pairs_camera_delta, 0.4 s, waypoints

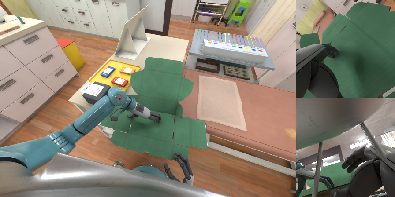R 98 272 467, -58 -66 48, 55 -75 -36, 51, tips 15 14 124, 21 80 126, 5 80 126. L -23 117 603, 3 52 85, -99 -12 11, 96, tips 15 37 105, 21 -128 108, 3 -131 108. Base. Head 12 54. Camera 553, 0 -59 -81

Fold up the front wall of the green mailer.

R: position x=-22 y=-50 z=+11 rotation rx=+0.3 ry=+0.5 rz=-0.4 grip=+1 thumb thumb_x=+0 thumb_y=+0 thumb_z=+0 index index_x=+0 index_y=+0 index_z=+0 | L: position x=-3 y=+6 z=+7 rotation rx=-0.3 ry=-1.2 rz=+0.9 thumb thumb_x=+1 thumb_y=-2 thumb_z=+1 index index_x=-1 index_y=+2 index_z=+1 middle middle_x=+3 middle_y=+6 middle_z=+3 | base forward=+0 left=+0 turn_left=+0.0
